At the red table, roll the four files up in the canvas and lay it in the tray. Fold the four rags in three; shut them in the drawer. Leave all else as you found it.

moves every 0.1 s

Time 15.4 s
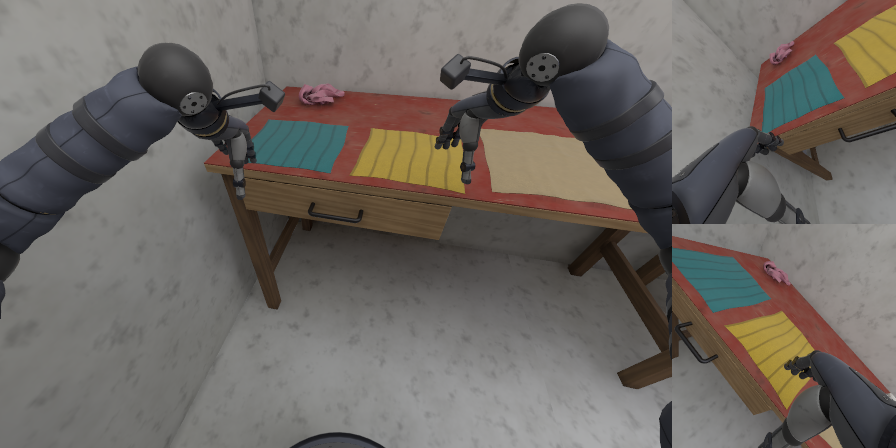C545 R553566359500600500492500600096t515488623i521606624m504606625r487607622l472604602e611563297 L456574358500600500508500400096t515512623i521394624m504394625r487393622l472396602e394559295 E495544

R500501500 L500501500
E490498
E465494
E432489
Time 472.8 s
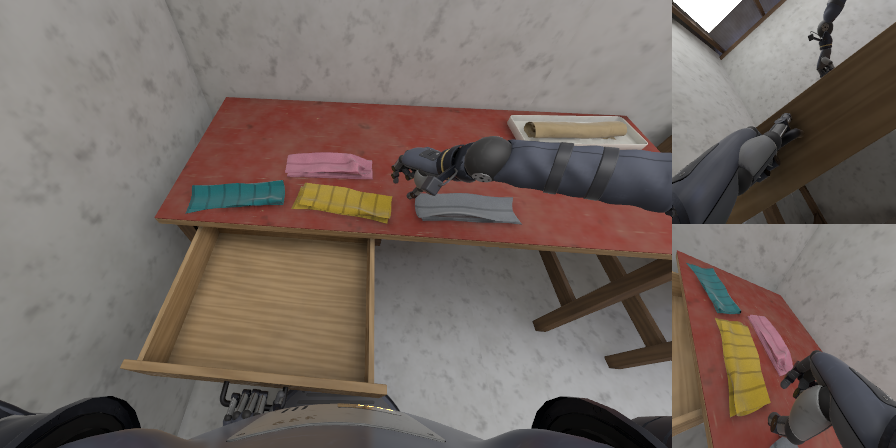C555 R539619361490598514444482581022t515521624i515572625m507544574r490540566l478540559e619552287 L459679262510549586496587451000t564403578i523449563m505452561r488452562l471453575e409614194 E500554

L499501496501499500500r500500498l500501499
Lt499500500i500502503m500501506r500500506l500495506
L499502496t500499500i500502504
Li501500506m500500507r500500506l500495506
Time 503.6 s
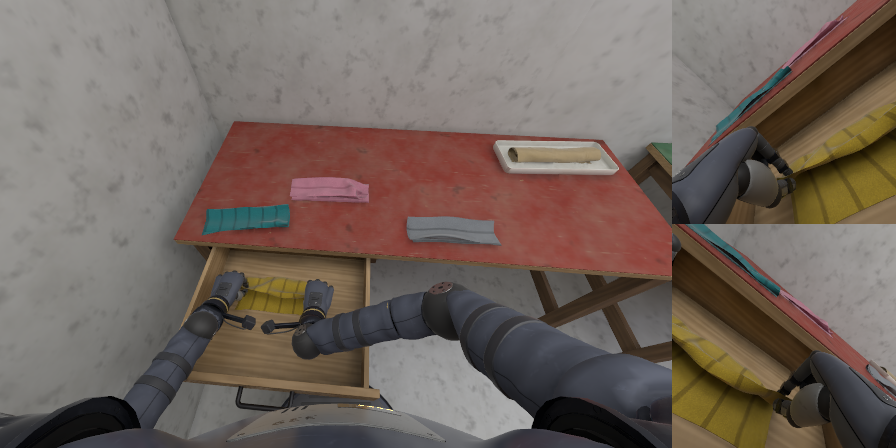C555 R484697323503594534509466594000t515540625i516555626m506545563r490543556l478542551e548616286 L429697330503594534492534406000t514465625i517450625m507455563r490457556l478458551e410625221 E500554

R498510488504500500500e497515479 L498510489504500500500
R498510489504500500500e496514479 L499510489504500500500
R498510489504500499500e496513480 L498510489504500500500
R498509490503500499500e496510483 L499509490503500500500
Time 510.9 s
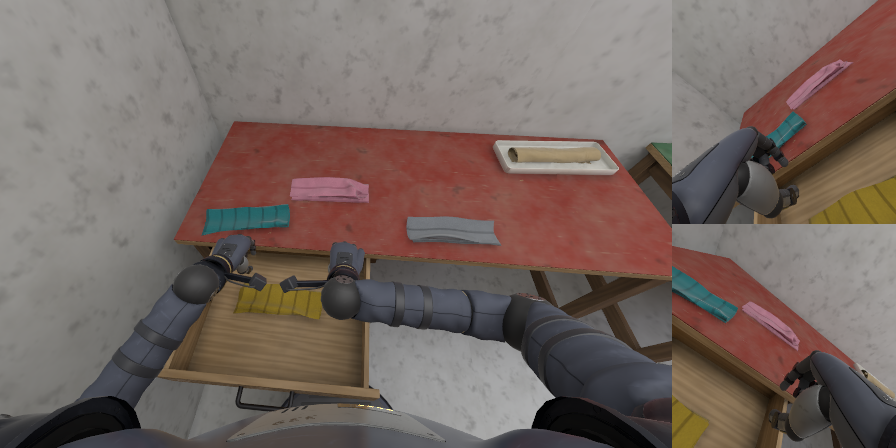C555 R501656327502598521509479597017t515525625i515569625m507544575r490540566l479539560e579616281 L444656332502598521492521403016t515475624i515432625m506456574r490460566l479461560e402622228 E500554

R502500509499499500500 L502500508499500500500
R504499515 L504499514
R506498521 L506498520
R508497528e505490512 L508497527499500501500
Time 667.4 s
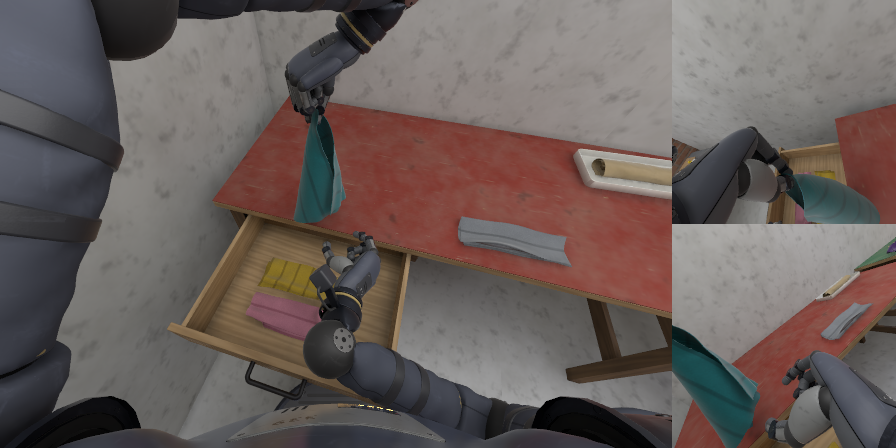C555 R503615321464539584592500540032t515514624i515579625m507543574r490540566l478539560e563633243 L488569356493600501598507519000t513461625i517450625m506455562r490457556l478458551e460512306 E500554

hold
hold
hold
hold
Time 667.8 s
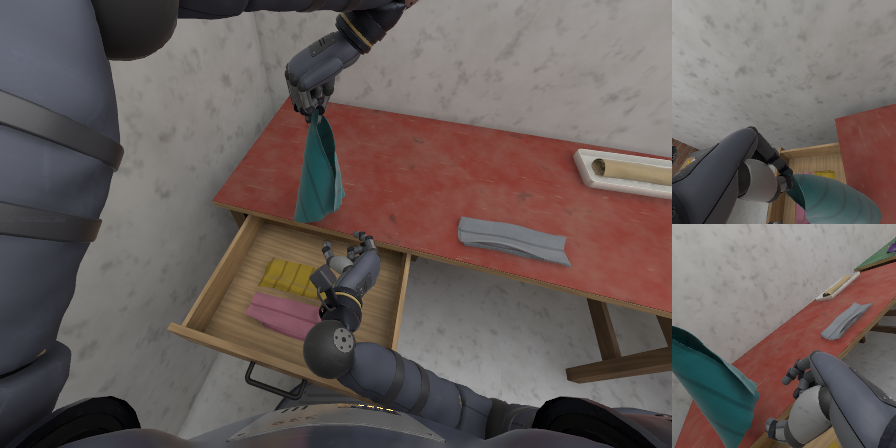C555 R503615321464539584592500540032t515514624i515579625m507543574r490540566l478539560e563633243 L488569356493600501598507519000t513461625i517450625m506455562r490457556l478458551e460512306 E500554

hold
hold
R497501503500502500500t500505500i500495500
R494502507500503500500
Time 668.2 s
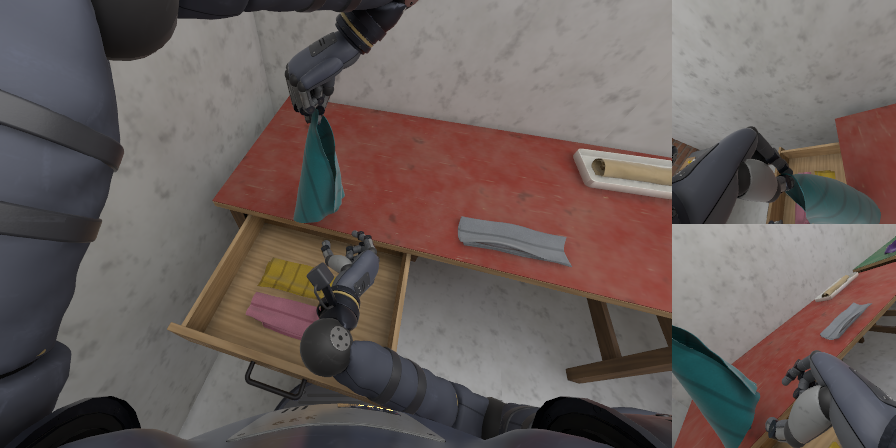C555 R502615322465539585593500538029t515516624i515577625m507543574r490540566l478539560e562633244 L488569356493600501598507519000t513461625i517450625m506455562r490457556l478458551e460512306 E500554

R491503512500505500500t500505500i500495500
R489503515500506500500t500504500i500495500
R488503515500507500500t500504500
R488504514500507500500t500504500
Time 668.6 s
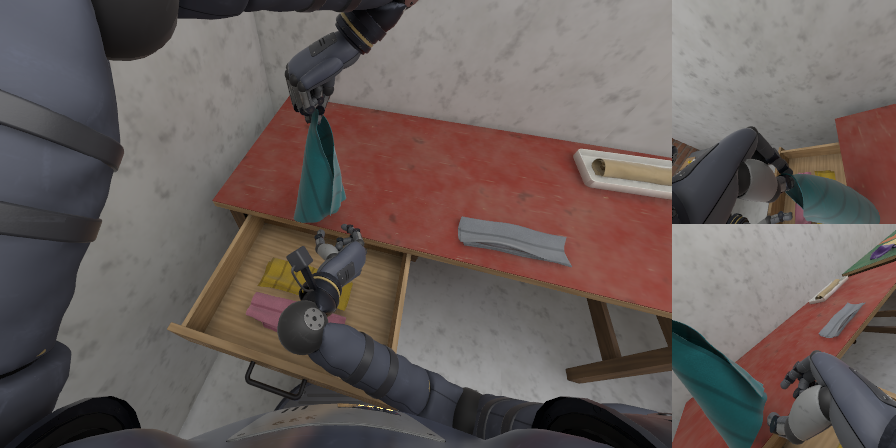C555 R498617328473539588596500529021t515521624i515571625m507543574r490540566l478539560e552633247 L488569356493600501598507519000t513461625i517450625m506455562r490457556l478458551e460512306 E500554

R490503512500505500500t500505499i501494499m499500499r500500499l501500499e483497514
R493502508500503500500t500501500i500499500m499500500r500499500l501500500e491497515
R497501504500502500500t500504499i500495499r500500499e496498509
R499501501t500499500i500502500r500500501e498499503
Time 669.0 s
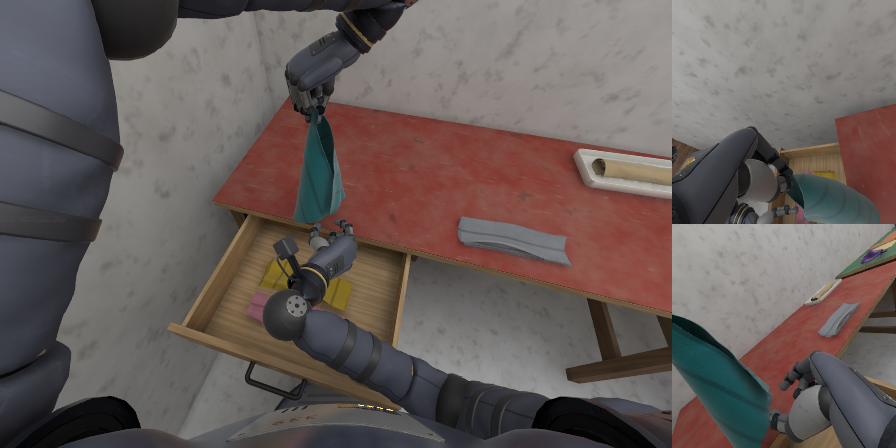C555 R495617331478539589597500524015t515525624i515568625m506543574r490540565l479539560e547631252 L488569356493600501598507519000t513461625i517450625m506455562r490457556l478458551e460512306 E500554

R500501500i500502500 L500500499
Rt500498501
hold
hold
R501501504t500503500i500499500e502499506
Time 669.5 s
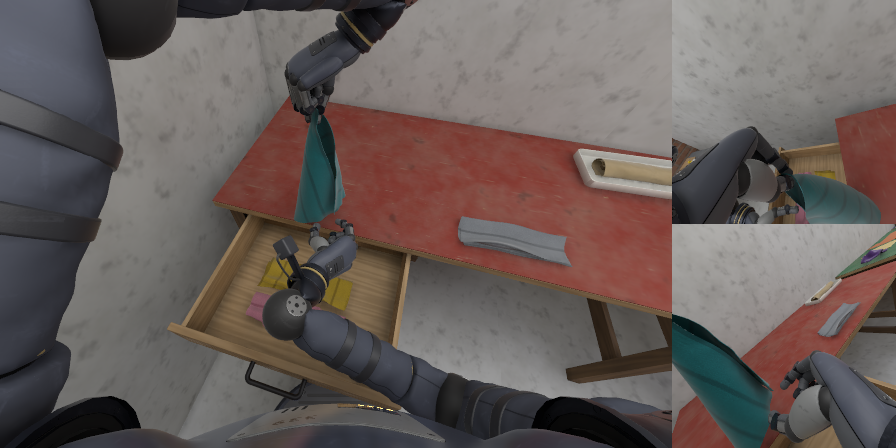C555 R495617331477539589597500525019t515523625i516570625m506543574r490540566l479539560e547631252 L488569356493600501598507519000t513461625i517450625m506455562r490457556l478458551e460512306 E500554

R503501508t500505500i500497500e504498511
R504501510500501500500e503498510
R504501511i500497500e501498508
R503501511t500503499
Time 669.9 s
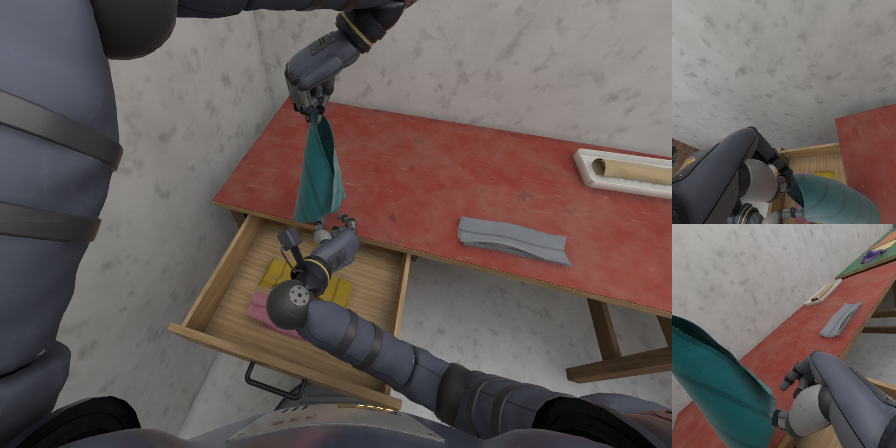C555 R497617335478539590597500524013t515528624i516568625m506543574r490540566l479539560e549630256 L488569356493600501598507519000t513461625i517450625m506455562r490457556l478458551e460512306 E500554

R503501511500501500500t501510497i501492498m500500498r500500498l500501498
R504501512t500501500i500499500m500501500r500500499l500501500
R503501512t500506499i500494499m500500499r500500498l500500499
R503501512t501509497i501490497m500500497r500500497l500500497
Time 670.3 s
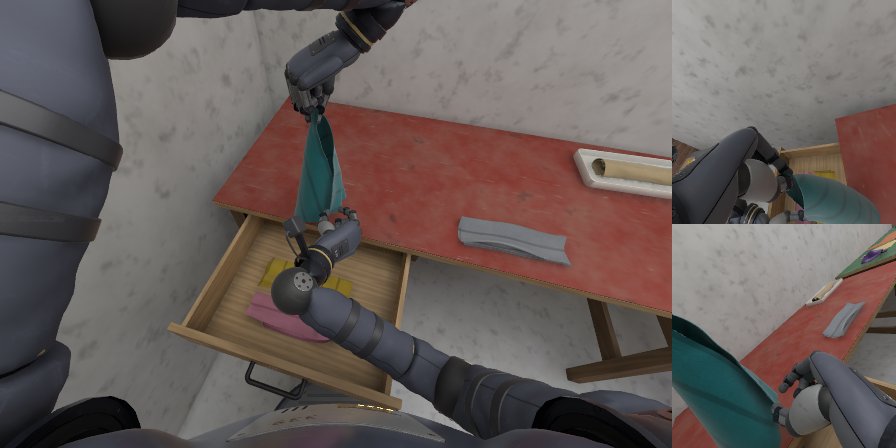C555 R498617341479539590597500523006t516533623i516564625m506544573r490540565l479539559e549630259 L488569356493600501598507519000t513461625i517450625m506455562r490457556l478458551e460512306 E500554

R504501511500501501500t499499500i499500500m500500501r500500501l500500501 L500501500
R504501510t499492502i499505502
R502501508500501500500m500500502r500500502l500500502
R501500505m500500501r500500501
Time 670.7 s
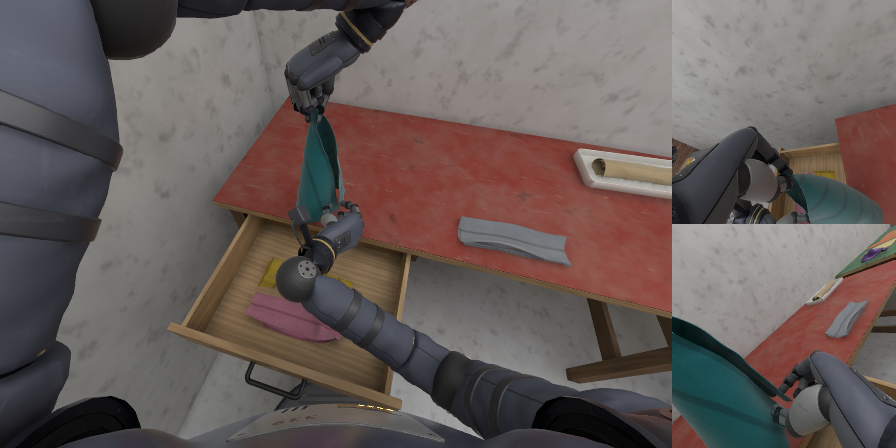C555 R500617345480539590598500521009t515530624i516564625m506543574r490540566l479539560e548629260 L488569356493600501598507519000t513461625i517450625m506455562r490457556l478458551e460512306 E500554

hold
hold
hold
hold
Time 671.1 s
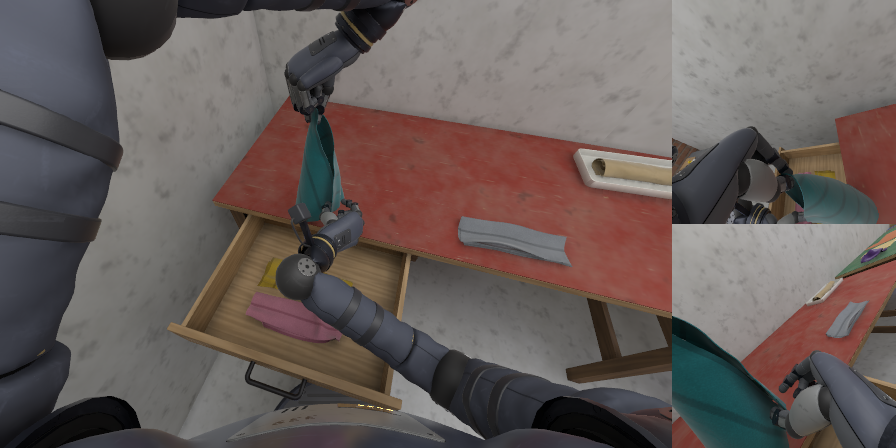C555 R500617346480539590598500521011t515528625i516565626m506543574r490540566l479539559e548629261 L488569356493600501598507519000t513461625i517450625m506455562r490457556l478458551e460512306 E500554

hold
hold
hold
hold
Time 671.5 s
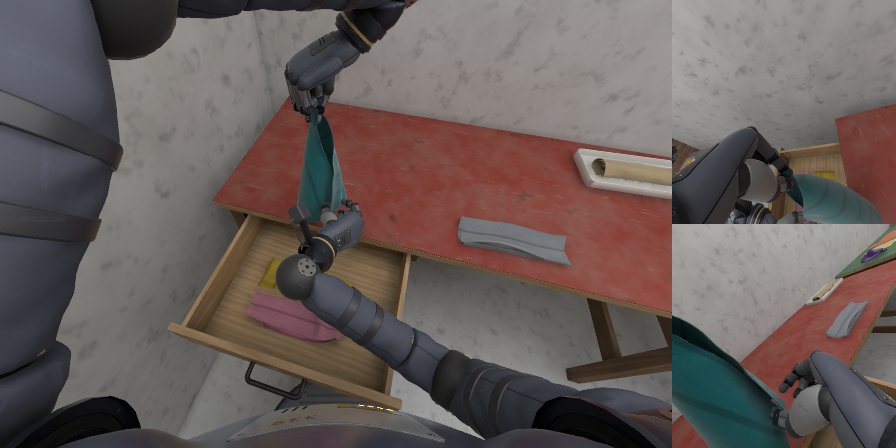C555 R500617346480539590598500521011t515528625i516565626m506543574r490540566l479539559e548629261 L488569356493600501598507519000t513461625i517450625m506455562r490457556l478458551e460512306 E500554

hold
hold
hold
hold
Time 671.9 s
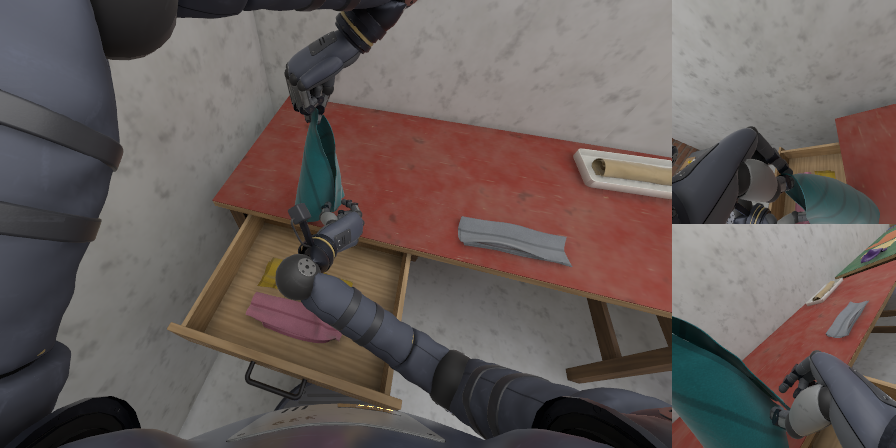C555 R500617346480539590598500521011t515528625i516565626m506543574r490540566l479539559e548629261 L488569356493600501598507519000t513461625i517450625m506455562r490457556l478458551e460512306 E500554

hold
hold
hold
hold
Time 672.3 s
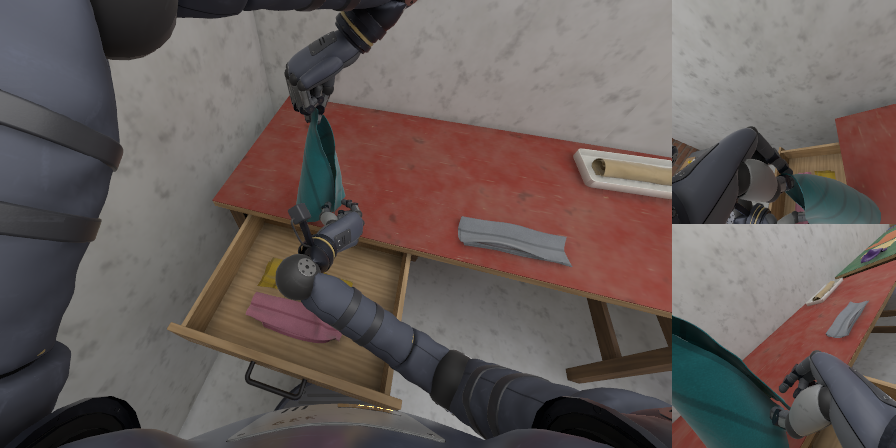C555 R500617346480539590598500521011t515528625i516565626m506543574r490540566l479539559e548629261 L488569356493600501598507519000t513461625i517450625m506455562r490457556l478458551e460512306 E500554

hold
hold
hold
hold
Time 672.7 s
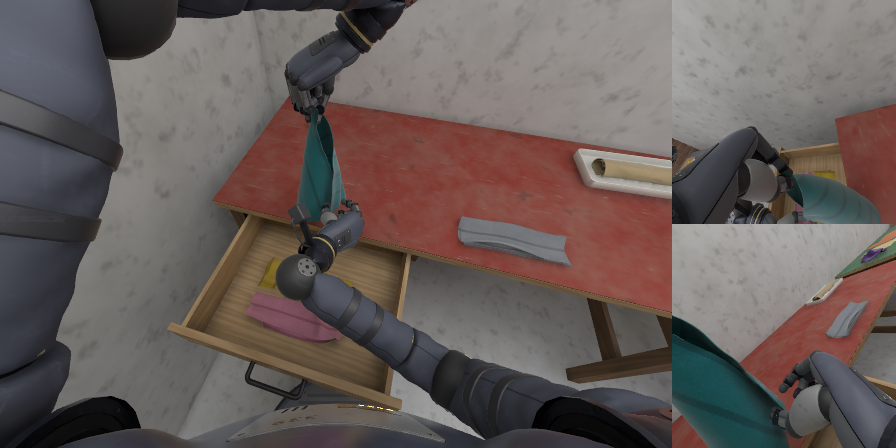C555 R500617346480539590598500521011t515528625i516565626m506543574r490540566l479539559e548629261 L488569356493600501598507519000t513461625i517450625m506455562r490457556l478458551e460512306 E500554

hold
hold
hold
hold
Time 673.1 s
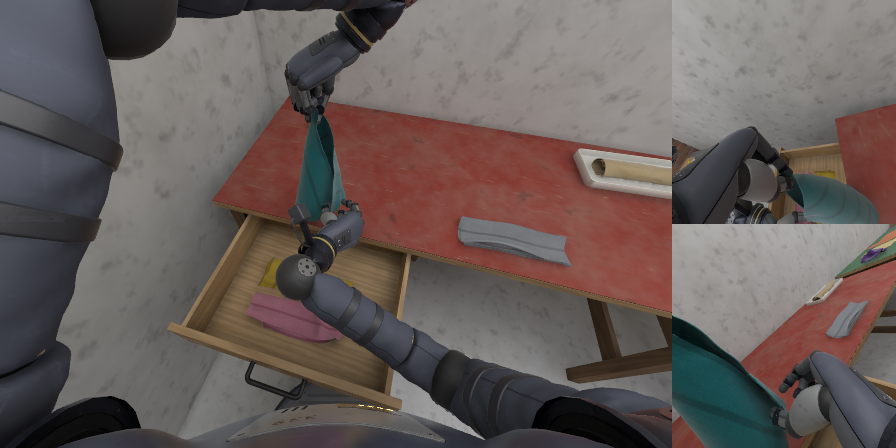C555 R500617346480539590598500521011t515528625i516565626m506543574r490540566l479539559e548629261 L488569356493600501598507519000t513461625i517450625m506455562r490457556l478458551e460512306 E500554

hold
hold
hold
hold
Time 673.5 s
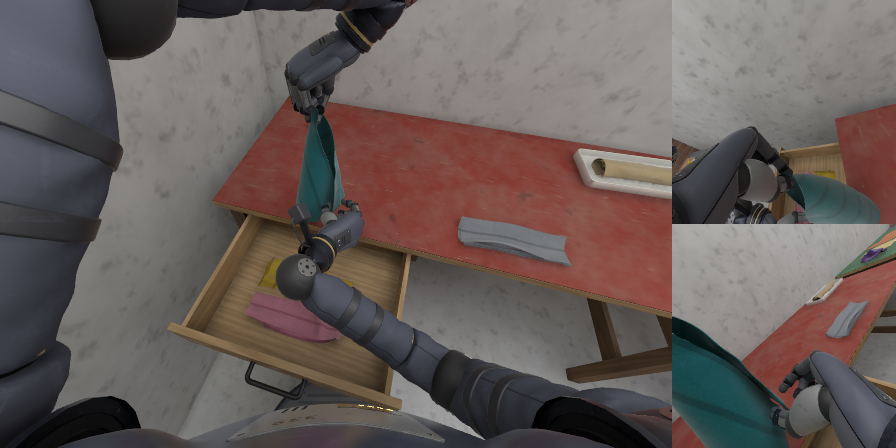C555 R500617346480539590598500521011t515528625i516565626m506543574r490540566l479539559e548629261 L488569356493600501598507519000t513461625i517450625m506455562r490457556l478458551e460512306 E500554

hold
hold
hold
R499501501t500506500i500494500e503498506
Re504497509
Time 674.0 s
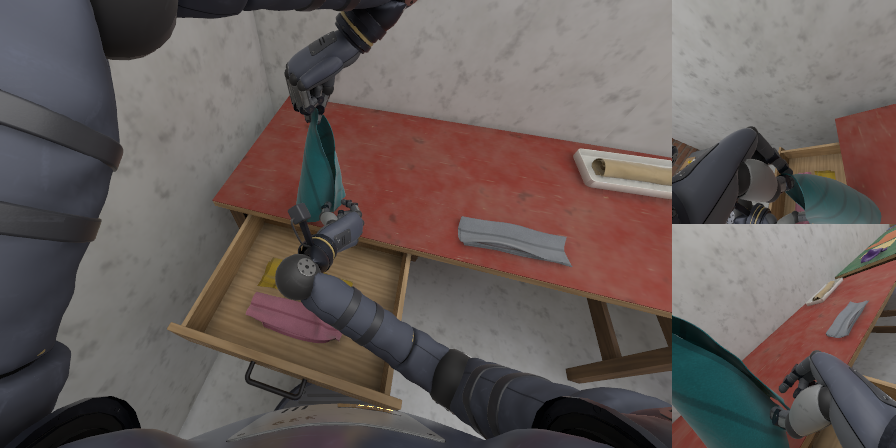C555 R499617346480539590598500521010t515529625i516564626m506543574r490540566l479539559e549629262 L488569356493600501598507519000t513461625i517450625m506455562r490457556l478458551e460512306 E500554

Rt500506500i500494500
Rt500505500i501494500
Rt500505500i501494500
R499501500t500505500i501493500
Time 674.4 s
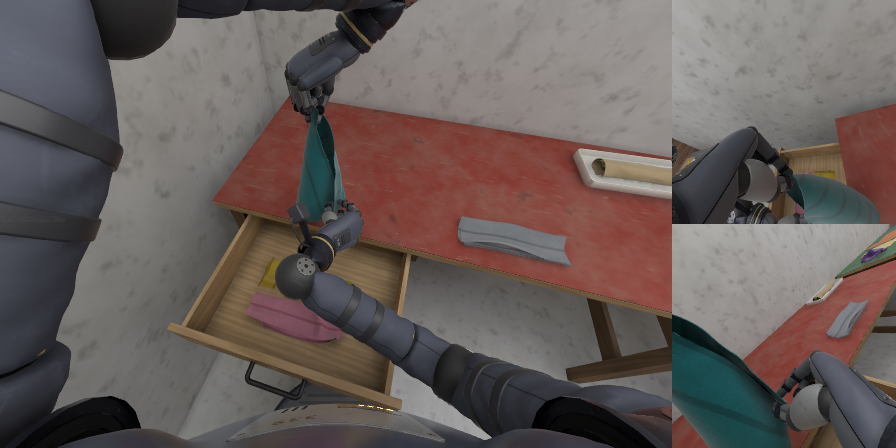C555 R499617346480539590598500521000t515537625i516556626m506543574r490540566l479539559e549628263 L488569356493600501598507519000t513461625i517450625m506455562r490457556l478458551e460512306 E500554

Rt500505500i501493499
R500501500t500505500i501493498
Rt500507499
Ri500497499
